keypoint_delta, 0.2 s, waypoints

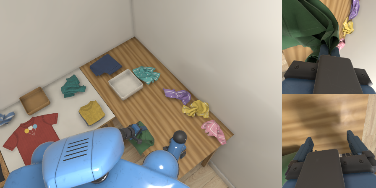R 157 1486 487, 0 100 0, 57 0 -82, 94. L -48 1428 609, 62 66 43, 53 -75 38, 9. Base. Camera 2378, -4 85 52, 100 5 0

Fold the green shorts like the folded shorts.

R500500500500500500500500500 L507512498493509496502496503 B500500500
